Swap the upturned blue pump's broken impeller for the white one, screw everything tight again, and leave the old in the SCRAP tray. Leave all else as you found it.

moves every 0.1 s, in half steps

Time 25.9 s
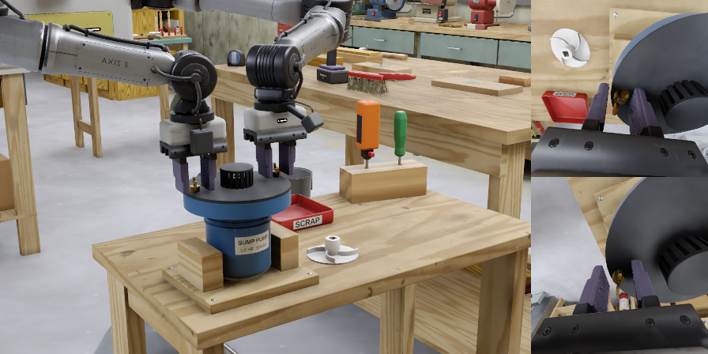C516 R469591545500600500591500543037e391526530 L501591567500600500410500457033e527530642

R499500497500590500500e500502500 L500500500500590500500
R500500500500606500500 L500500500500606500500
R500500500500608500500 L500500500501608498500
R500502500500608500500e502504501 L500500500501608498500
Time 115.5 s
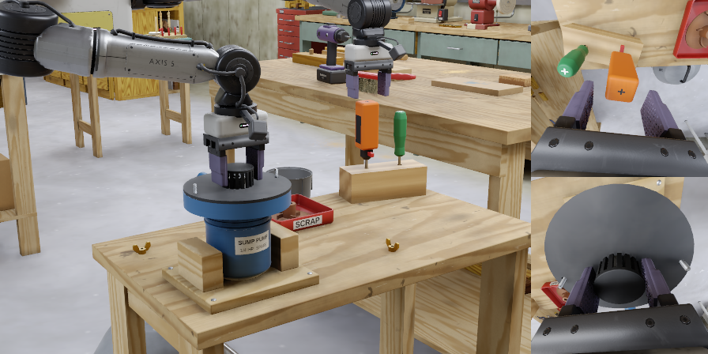C516 R485591555500600500416500446056e406530543 L553576673500600500406500466064e506513738

R500502500500500500500
hold
R500500500
hold
L500500500
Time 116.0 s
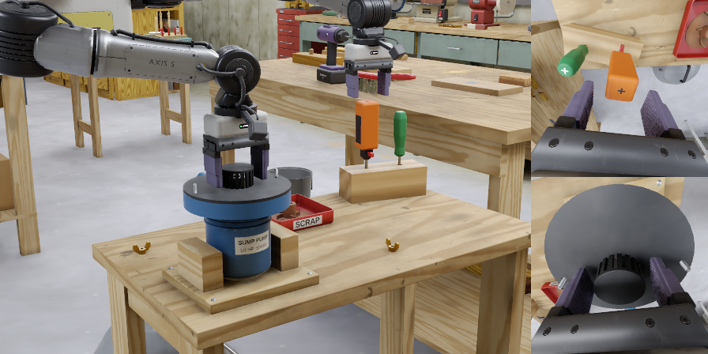C516 R485591555500600500416500445075e406531543 L553576673500600500406500466064e506513738

hold
hold
R500492500 L500494491500500500478
R500484500 L501488480
R497470501500498500500 L502486458
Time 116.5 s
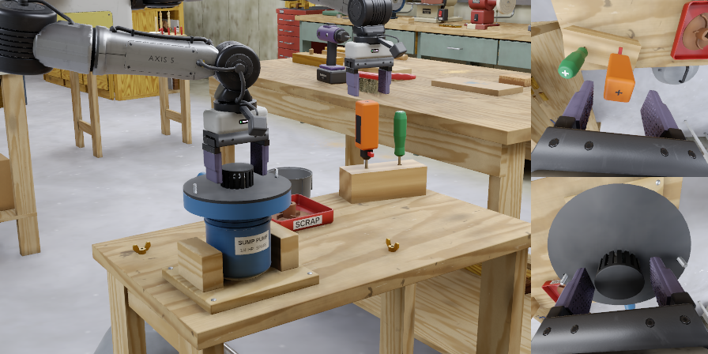C516 R485589555500600500416500445075e406530543 L553575671500600500406500466064e507513737

R494458503500496500467 L503488436500498500500
R480452512500486500500 L503496415
R464452524500476500500 L504506404
R445462539500464500500e466470466 L502520403
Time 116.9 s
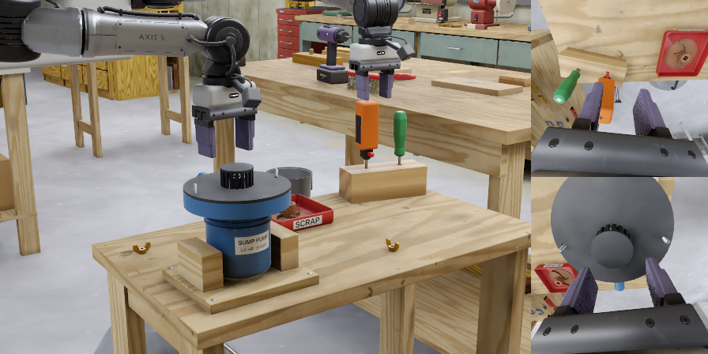C516 R479578559500600500425500434061e402525538 L554575651500600500406500465042e517513725

R431478549500454500500 L502534408500498500500
R421496553502450501500 L502548412
R423512554501448503500 L501558419
R431534549501448503500 L502564421
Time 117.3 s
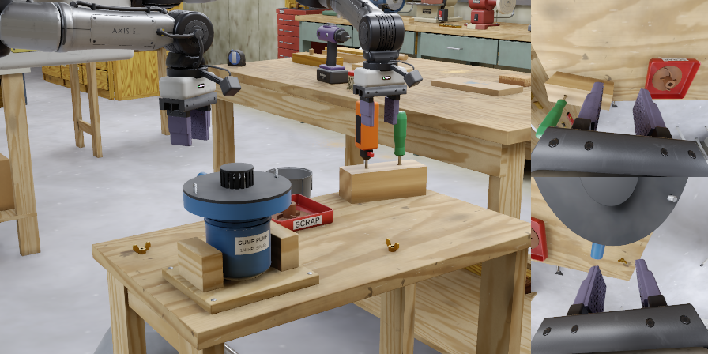C516 R463578571500600500455500411042e393522531 L554586632500600500407500464042e527515708

R441554543500450500500 L504564420
R448570538500448500500 L502564420498498499500e524520413
R451580535502448501500 L502564420e520518408
R452586533502450501500e488536501 L504562420
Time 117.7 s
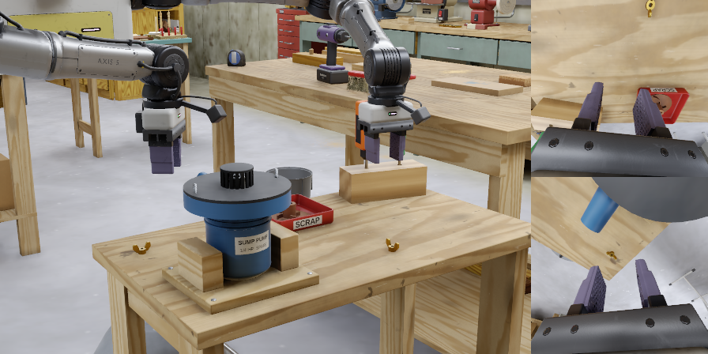C516 R451594579500600500493500400042e389530530 L555600614500600500407500463042e532520688

R454586530500450500500 L502564420
R454584530500450500500 L502564420500498500500
R455584533500450500500 L502564421
R460580528500454500500 L501562430
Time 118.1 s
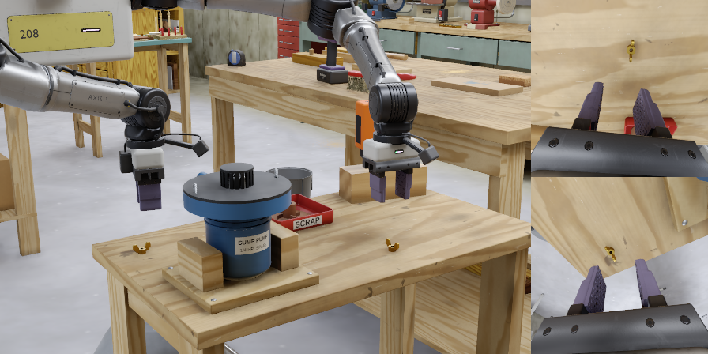C516 R443611585500600500526500403042e387539531 L555613599500600500407500462042e533528667

R466572525500462500500 L502558442
R478556515500476500500 L501548460
R489542508500486500500 L501538478
R495528504 L503526490
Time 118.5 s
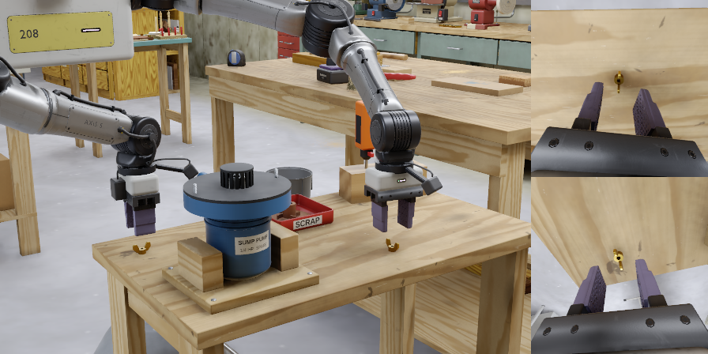C516 R437625589500600500546500411042e386546533 L555625589500600500407500462042e529536654

R499514502 L504514497
R500506500
L500500500
hold
hold
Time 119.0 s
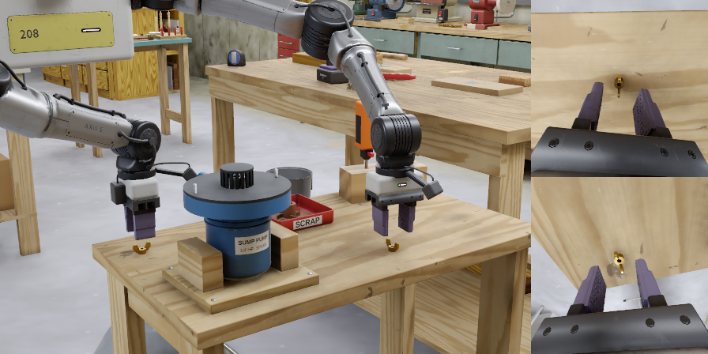C516 R437626589500600500546500411042e386547534 L556626589500600500407500462042e529538653

R502504501 L499504502
R502510501 L499510502
R499520502500498500500e506504506 L499520502500502500500
R499526502e505508507 L499528502
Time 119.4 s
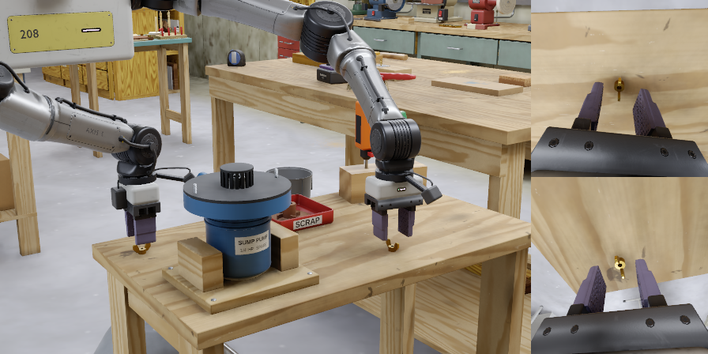C516 R437629589500600500547500412042e387548535 L556629589500600500407500463042e528539653

R500528500 L499532502
R498530499 L499530502
R500522500 L499522502
R500514500 L500514500
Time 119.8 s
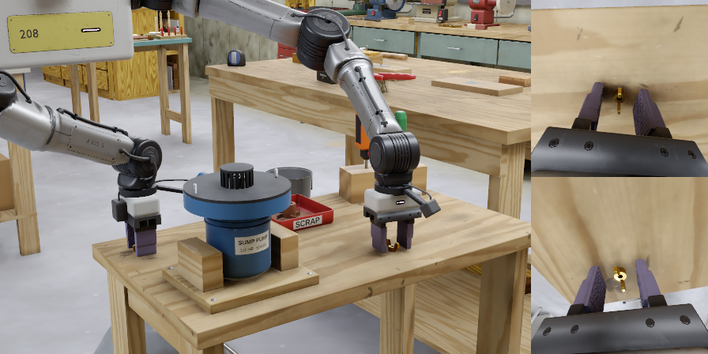C516 R437635589500600500547500412042e387552536 L555635589500600500407500463042e526543651

hold
hold
R501500498500500500460 L500500500500502500460
R501500498500500500460 L500500500500502500460
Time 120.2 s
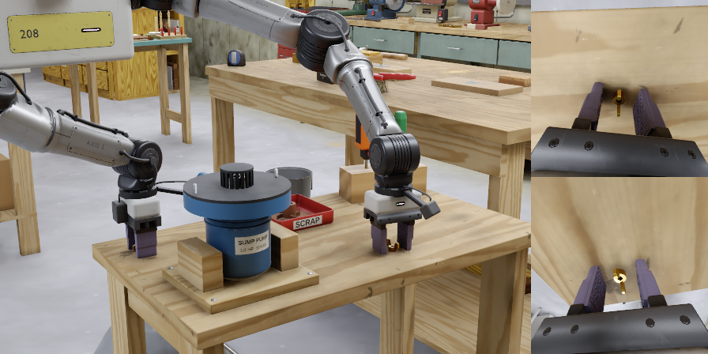C516 R437635589500600500547500412042e387552537 L555635589500600500407500464042e526543650

R500500500500500500460 L500500500500500500460
L500500500500500500461
hold
R500500500500500500468
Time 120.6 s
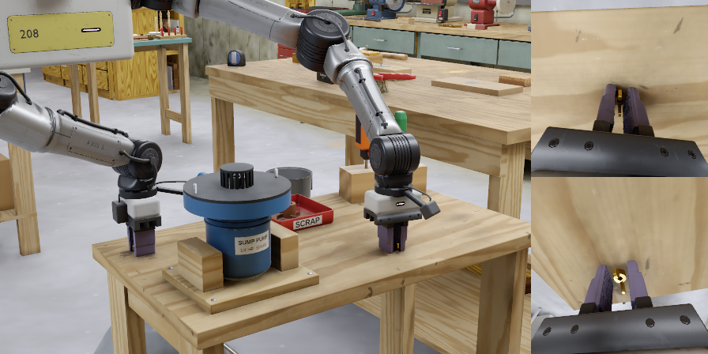C516 R437635589500600500547500412019e387552537 L555635589500600500407500464014e526543650

hold
hold
hold
hold
R500492500 L500492500e503488499
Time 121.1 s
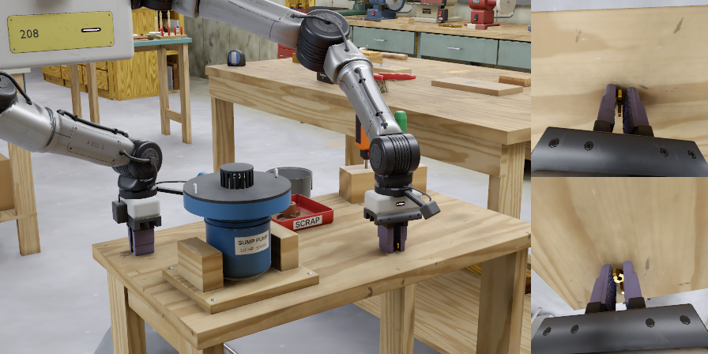C516 R437635589500600500547500412014e387552537 L555635589500600500407500464013e526543650

R501482498500498500500 L500482500500498500500
R504466493500490500500 L496466498500496500500
R507450488500480500500 L488454496500492500500
R513436475499460502500 L476438489500484500500
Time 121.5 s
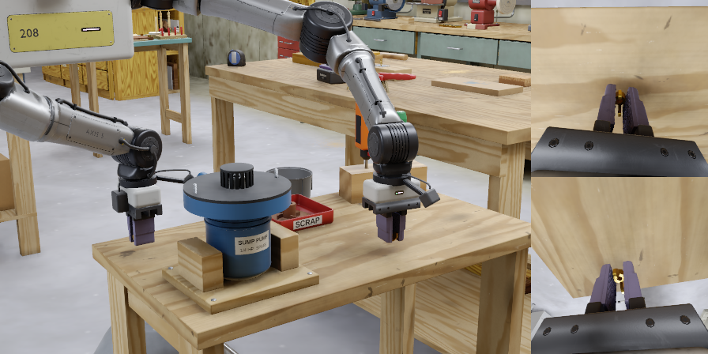C516 R438628588501600500554499416014e387547534 L554628589500600500408500461013e528538653

R522428464501440503500 L463428485500478500500
R526424455502426501500 L454422480500472500500
R528422449500418500500 L448420479499466502500e512454511
R528420447500412500500 L444420477499464502500
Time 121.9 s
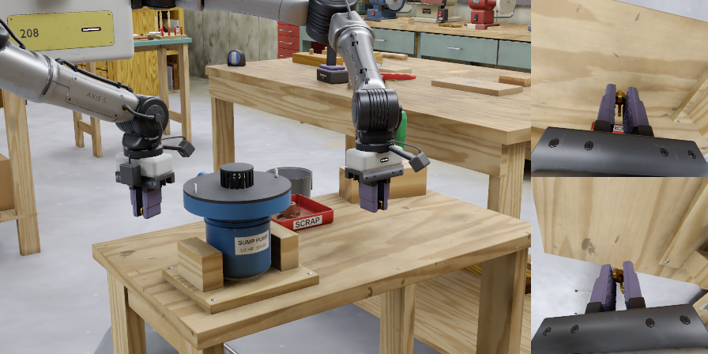C516 R442614580500600500585500448014e389529529 L546614585501600500416500445013e531529657

R531420446500412500500e499420488 L444418477502464501500
R531420446500412500500e496426491 L444418477502466501500
R529420445500412500500e490436490 L444420477499466502500
R529422445500410500500e487446491 L443422479499464502500e503486499
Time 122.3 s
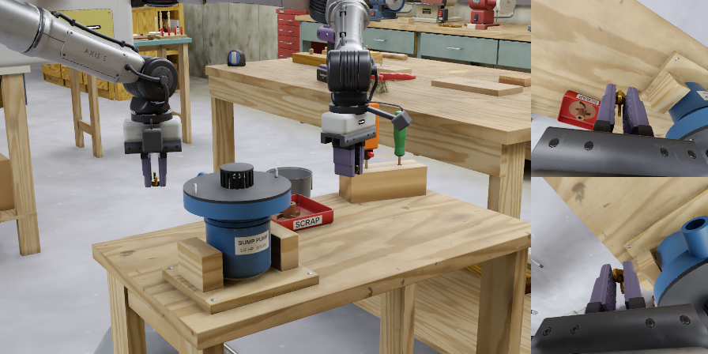C516 R450593566500600500598500521014e387513527 L532593580500600500437500423013e532520657

R529426445500410500500e488456493 L442424478500464500500e501474489
R535436439500412500500e490468497 L436434475500464500500e496466473
R538450434500412500500e496484498 L430450469499466502500e497474467
R541472436500418500500e505502503 L424474468499468502500
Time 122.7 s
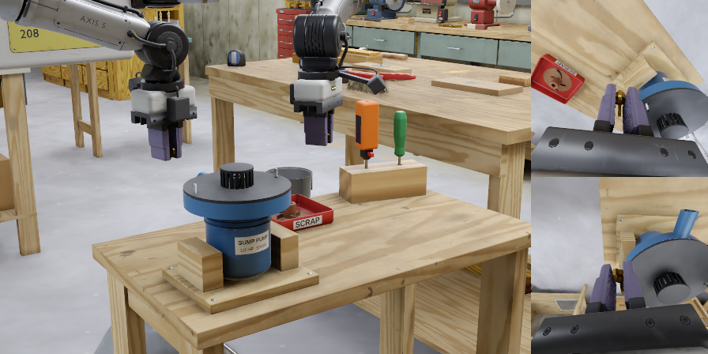C516 R457579553500600500564500577014e385506526 L518579574500600500460500408013e532515653

R543490441500428500500e514510508 L422492467500472500500
R543506462498446499500e523518512 L433506468500480500500
R539514482498466499500e530520516 L449514472499488502500
R530522500500482500500e528520515 L468520483
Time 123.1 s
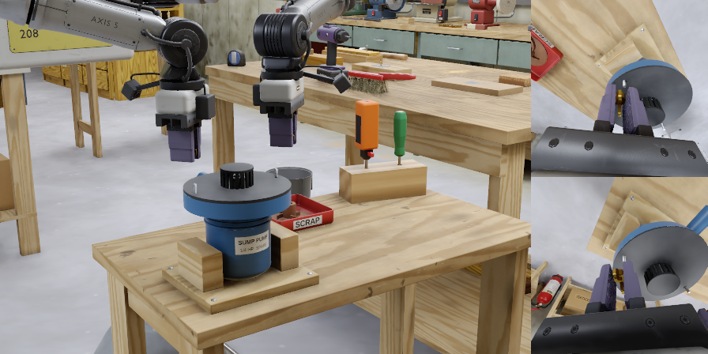C516 R467579544500600500527500596014e390509529 L503579568500600500475500403013e529515643

R517526507e517514511 L484524491
R509520505e507512504 L493522496
R501514503e502510501 L496514500
R500504500 L500504500500500500500
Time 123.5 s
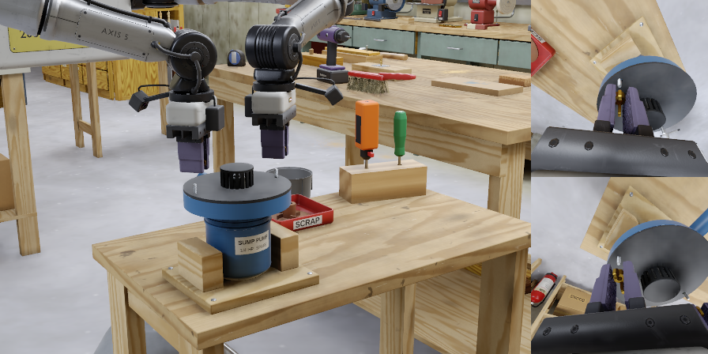C516 R469583545500600500525500597014e393512530 L501583566500600500475500403013e529517641

R500502500
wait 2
R500500500
hold
R500502500
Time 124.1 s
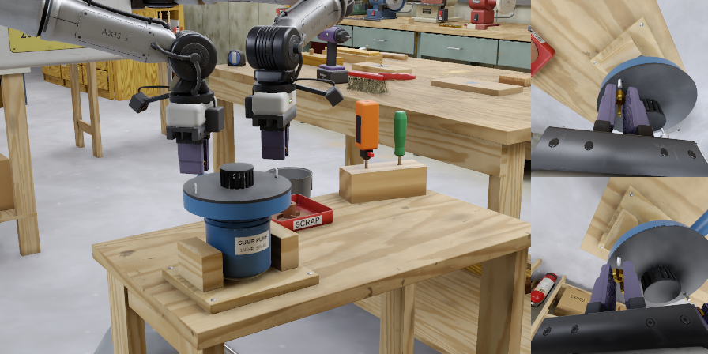C516 R469584545500600500525500597014e393512530 L501584566500600500475500403013e529517641

R500504500 L500504500
R498508499 L500508500
R498512499 L500514500
R501516498 L501518498
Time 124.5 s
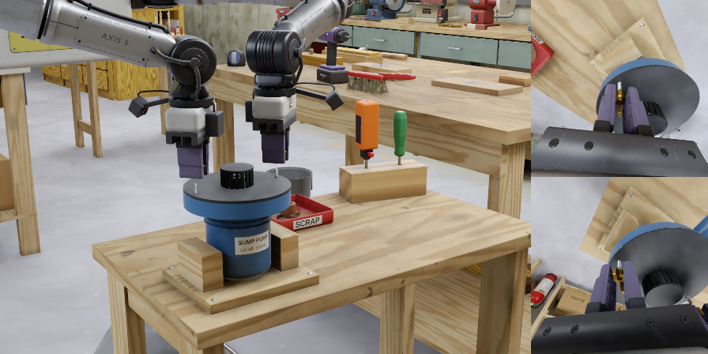C516 R469586545500600500525500597014e393514530 L501586566500600500475500403013e528518641

R501518498 L500518500
R500516500 L500514500
R500512500 L500510500
R500506500 L500506500
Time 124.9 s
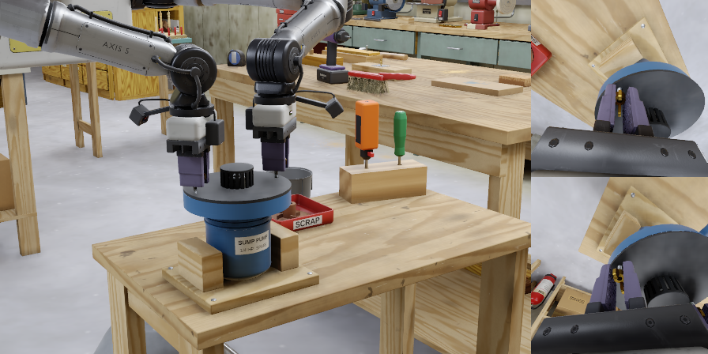C516 R469589545500600500525500597014e393516530 L501589566500600500475500403013e528520640

hold
hold
R500510500 L500510500
R500518500 L500518500
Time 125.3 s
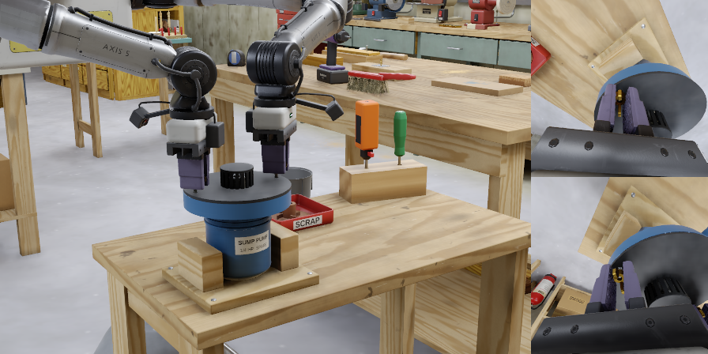C516 R469591545500600500525500597014e393516530 L501591566500600500475500403013e528521640

hold
R500504500498506499500 L498504499500508500500
R500504500498542499500e502494501 L500504500500542500500
R500504500500580500500 L500504500500578500500
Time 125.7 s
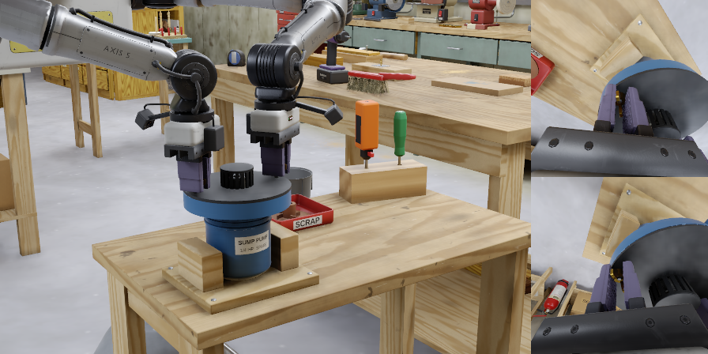C516 R469591545500600500545500589013e393516531 L501591566500600500455500411013e528521640

R500504500500596500500 L499504502501596498500e498496495
R500504500500600500500 L499504502501600498500
R500504500500600500500e504498502 L500504500501600498500
R500504500500600500500 L500504500501600498500e498494495
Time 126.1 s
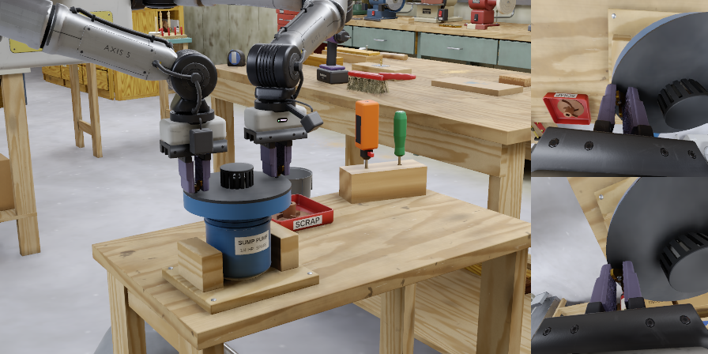C516 R469591545500600500594500535013e394516531 L501591566500600500406500465013e528520640

R500504500500600500500 L500504500501600498500
R500504500500600500500 L499504502501600498500
R500504500500600500500e502496501 L499504502501600498500e498496495
R500504500500600500500 L500504500501600498500
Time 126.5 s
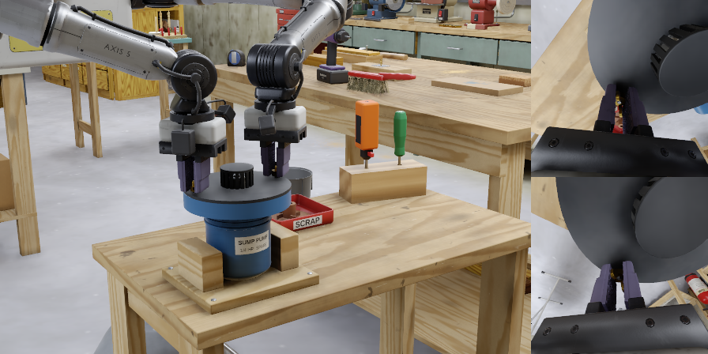C516 R469591545500600500595500470013e394515531 L501591566500600500405500530013e528519639

R500504500500600500500 L500504500501600498500
R500504500498600499500e504494502 L500504500501600498500e498494495
R500504500498600499500 L500504500501600498500
R500504500500600500500e505494503 L500504500501600498500
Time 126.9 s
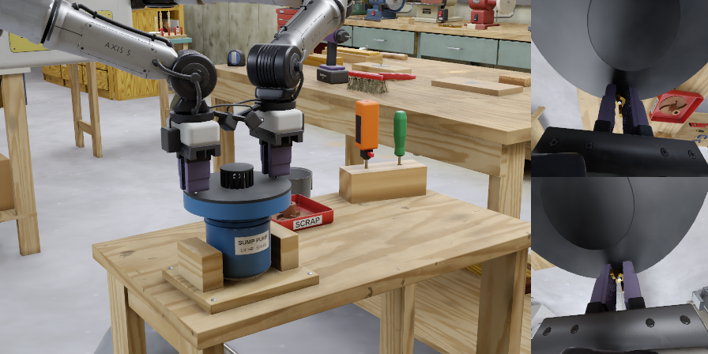C516 R469591545500600500541500409013e394514531 L501591566499600500459500591013e528518639

R500504500500600500500 L500504500501600498500
R500504500500600500500 L500504500501600498500
R500504500500602500500e504494502 L500504500499600497500e498494495
R500504500500602500500 L500504500499600497500
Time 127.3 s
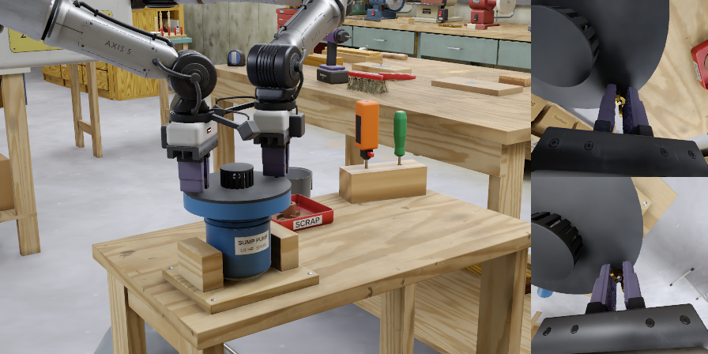C516 R469591545500600500467500406013e395512532 L501591566500600500533500594013e528517639

R500504500500600500500 L500504500501600498500
R500504500500594500529e505492503 L500504500501594498529e499502497
R500504500500560500500 L500504500501560498500
R500504500500522500500 L500504500500524500500
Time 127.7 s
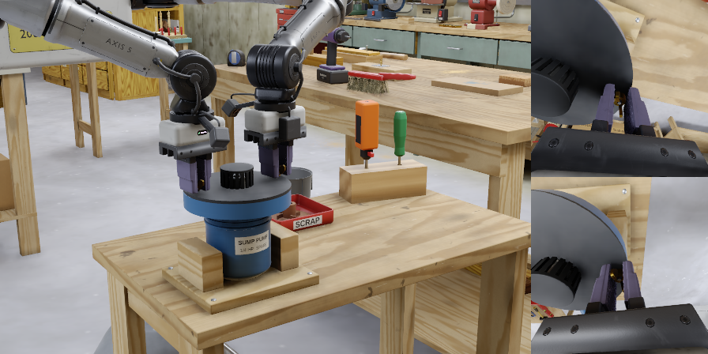C516 R469591545500600500423500436015e396511532 L501592566500600500577500564021e528517638

R500504500500500500500 L500504500498500499500
R500502500500484500500 L500500500498484499500e499496497
R500500500500448500500 L500498500500448500500
R501498498500410500500 L500498500500410500500
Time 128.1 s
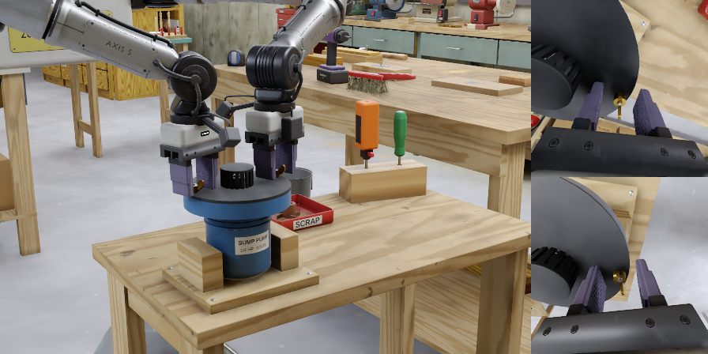C516 R469592545500600500436500423042e396512532 L501592566500600500564500577042e528517638

R500498500500394500500e496504498 L500500500500394500500e500500500
R500500500500392500500 L500500500499392502500
R500500500500392500500 L500498500499392502500
R500500500500392500500e496504498 L500500500500392500500e501502503
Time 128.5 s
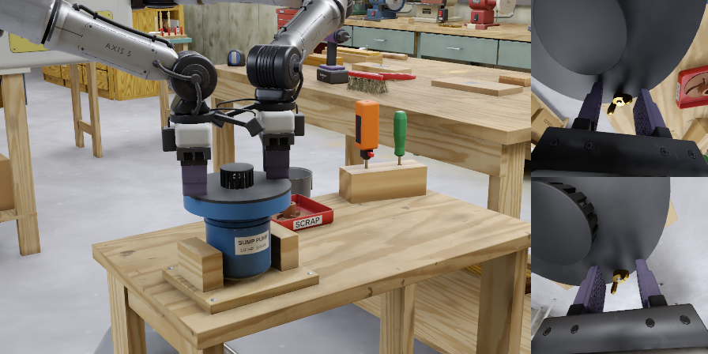C516 R469591545500600500522500402042e395514531 L501591566500600500478500598042e528518639

R500500500500392500500 L500500500500390500500
R500500500500392500500e498504499 L500500500500392500500e500502500
R500500500500392500500 L500500500500392500500
R500500500500390500500e498504499 L498500499499392502500
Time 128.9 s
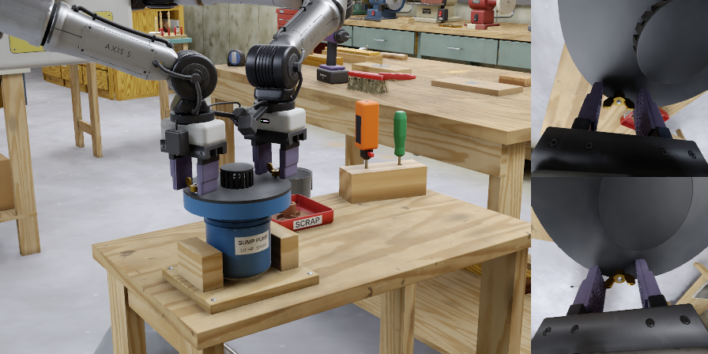C516 R469591545500600500587500450042e394515531 L501591566500600500413500550042e528519639

R500500500500392500500 L500500500499392502500
R500500500500392500493 L502500501500390500493e500500500
R500500500500392500500 L500500500500390500500
R500498500500398500460e498500499 L498498499500398500460
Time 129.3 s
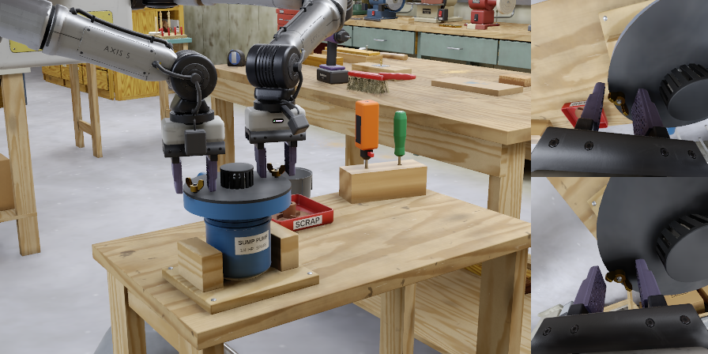C516 R469591545500600500598500520042e394516531 L501591566500600500402500479038e528519639

R500500500500436500460 L500500500500436500462
R500500500500476500467
R500500500500500500500 L500500500500502500500
R500500500500518500500 L499500502500516500500
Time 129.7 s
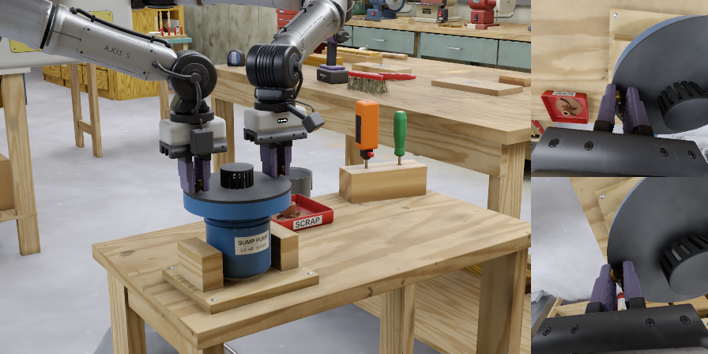C516 R469591545500600500589500545013e394516531 L501591566500600500411500455013e528520639

R500500500500554500500 L499500502500554500500
R500500500500590500500e500492500 L499500502500590500500e499494497
R500498500500606500500 L499500502500606500500
R500498500500608500500e502494501 L499500502500610500500
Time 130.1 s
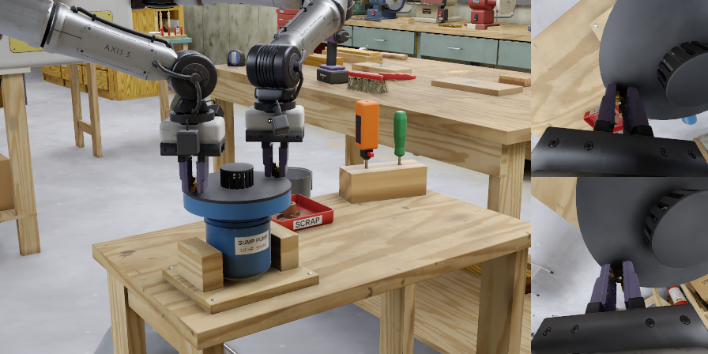C516 R469591545500600500598500480013e394515531 L501591566500600500402500520013e528519639

R500498500500608500500 L499498502501610498500
R500498500500608500500e504490502 L499498502501608498500
R500498500500608500500 L499498502501608498500
R500498500500610500500e503488499 L499498502501610498500e498488492
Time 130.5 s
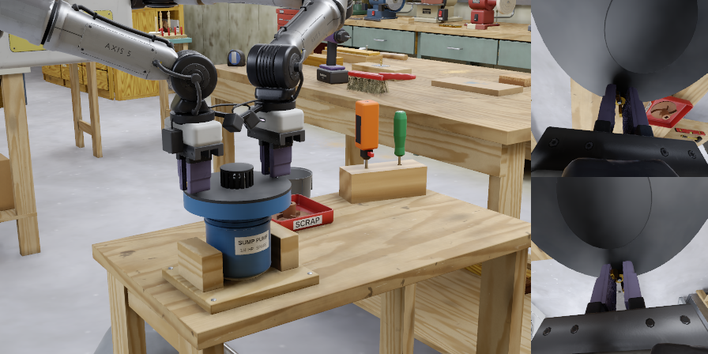C516 R469591545500600500552500414013e394514531 L501591566500600500448500586013e528519639

R500496500500610500500 L499498502501610498500
R500496500500608500500 L499498502501608498500
R500496500500608500500e502490501 L499496502501608498500
R500496500500608500500 L500496500501610498500
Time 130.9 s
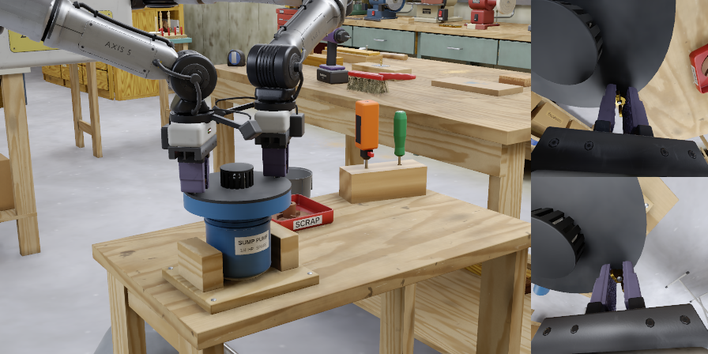C516 R469591545500600500472500404013e395513532 L501591566500600500528500596013e528517639

R500496500500608500500e504484502 L500496500501610498500e500498500
R500496500500600500500 L500496500501600498500e499494497
R500496500500562500500 L500496500500562500500
R500496500500522500500 L500496500500522500500
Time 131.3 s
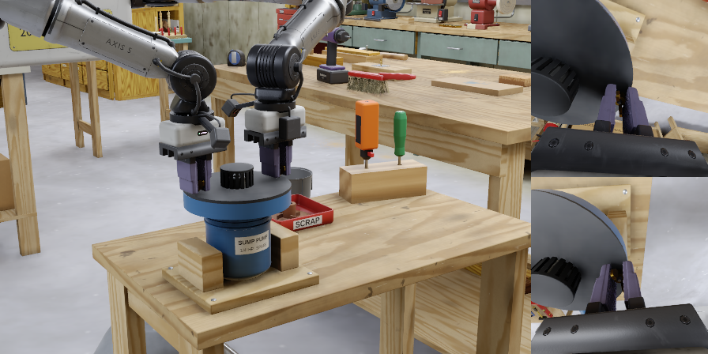C516 R469591545500600500424500435013e396511532 L501591566500600500576500565013e528517638

hold
hold
R500496500500502500529 L500496500500502500529
hold
R500496500500496500500 L500496500500496500500
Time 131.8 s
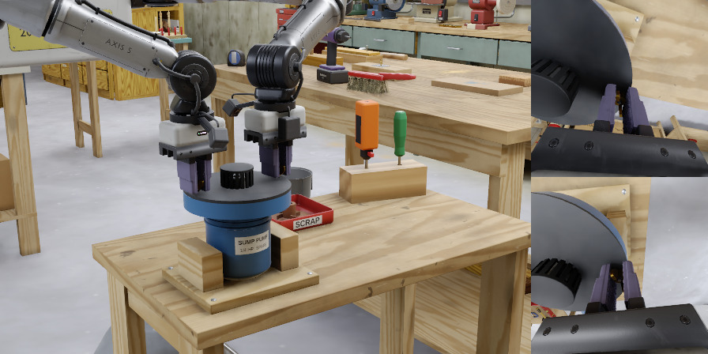C516 R469591545500600500423500437013e396511532 L501591566500600500578500563014e528517638

R500496500500484500500 L500498500500484500500
R497500501499448502500 L499502502500446500500
R499502502499410502500 L499502502500410500500e499500497
R502502501500394500500 L500500500500396500500
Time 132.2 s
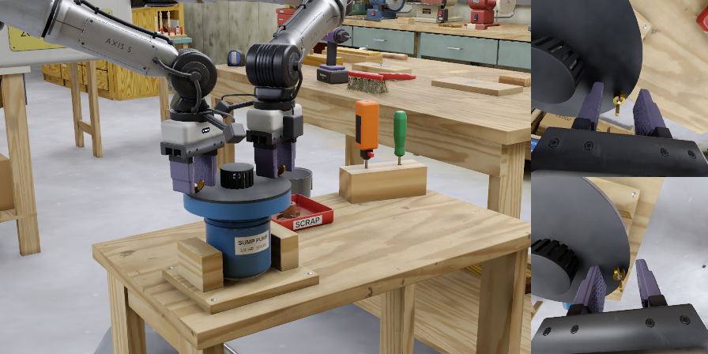C516 R469591545499600500452500412042e395512532 L501591566500600500548500588042e528517638

R500502500500392500500e495506497 L501500498500392500500
R498502499500392500500 L500502500499390502500e500504500
R500500500500392500500 L499500502499392502500
R502500501500392500500e498504499 L500500500500392500500
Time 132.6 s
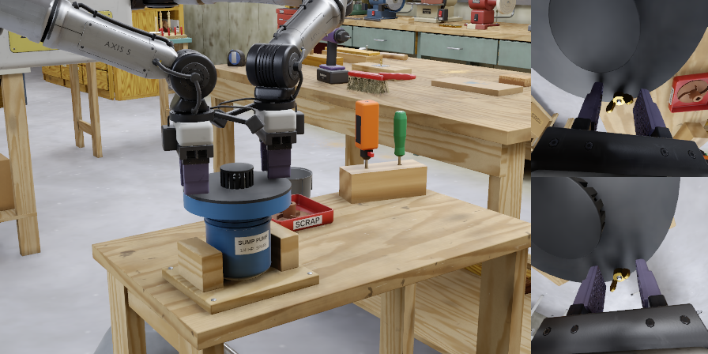C516 R469591545500600500532500405042e395514531 L501591566500600500468500595042e528517639

R500500500500392500500 L500502500500392500500
R500500500500390500500 L500500500500392500500e500502500
R500500500500390500500 L500500500500392500500
R500500500500392500500e496504498 L500500500500390500500
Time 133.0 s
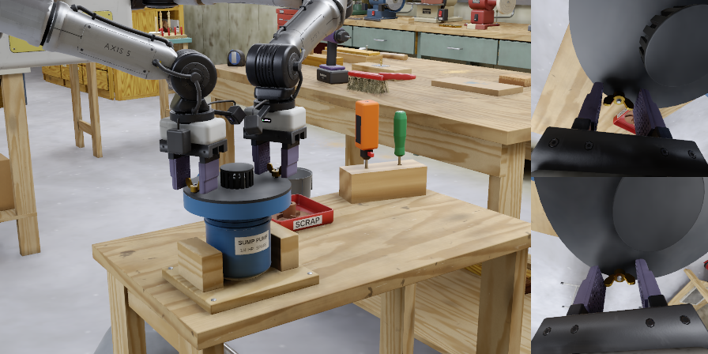C516 R469591545500600500592500460042e394515531 L501591566500600500409500541042e528519639

R500502500500394500493 L500502500499392502493
R500502500500392500500e500504500 L500502500497392501500e501502503
R500502500500398500460 L500500500500398500460
R500500500500436500460 L500498500500436500460
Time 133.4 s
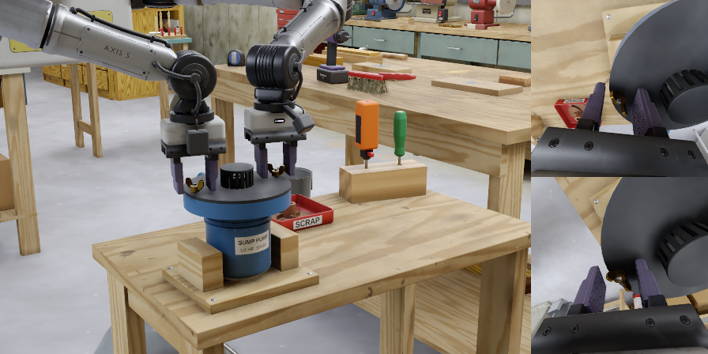C516 R469591545500600500592500538038e394516531 L501591566500600500407500462032e528520639

R498500499500476500462 L500500500500476500467
R500498500500500500500 L500500500500500500500
R500500500500518500500 L500500500500518500500
R500500500500554500500e502496501 L500500500500554500500
